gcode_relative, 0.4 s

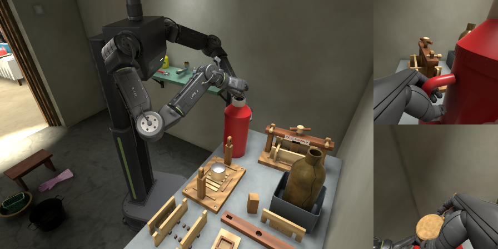R 512 -31 356, 11 73 -67, 99 -14 0, 31, tips 12 9 104, 12 67 105, 5 38 53, -8 34 48, -18 35 43. L 539 45 142, -18 -72 -67, -97 25 -1, 12, tips 13 -27 104, 18 -51 106, 3 -52 105, -10 -52 102, -24 -54 92. Base. Camera 546 -929 769, -25 79 -56, 96 27 -5

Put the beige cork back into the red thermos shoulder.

T1 G91 G1 X1.4 Y-2.3 Z-16.4 A0.0 B0.0 C0.0 S15.5
T2 G91 G1 X0.0 Y0.0 Z0.0 A0.0 B0.0 C0.0 S12.0
